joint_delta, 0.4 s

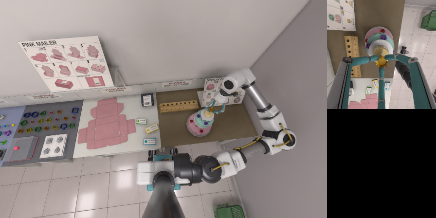R joints 96 76 -74 110 -78 112 58, 382 -348 350, -6 2 -100, -93 37 6, 19, tips 0 -15 198, 14 8 199, -14 8 199. Torso joints 406. Base. Camera 47 -12 1109, 42 -1 -91, -3 -100 -1

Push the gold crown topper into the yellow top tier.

R487508496509492485496485t500517494i474484488m524486489
